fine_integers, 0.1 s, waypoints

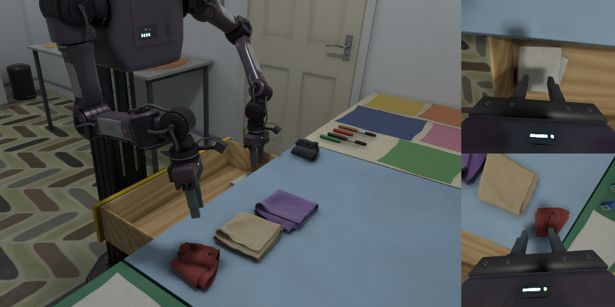R 481 -219 912, 25 0 -97, 54 -83 14, 42. L 288 345 739, 12 -5 -99, -1 -100 5, 39. Base. Camera 984 -766 1425, -53 72 -45, 80 60 2
48099,-21886,91201,29124,8858,3617,4192,28804,34521,73860,30872,-151,1870,3864,0,0,0

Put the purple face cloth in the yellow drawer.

48122,-21954,91241,29134,8858,3626,4192,29337,33955,77244,30800,-134,1871,4014,-34,-54,1
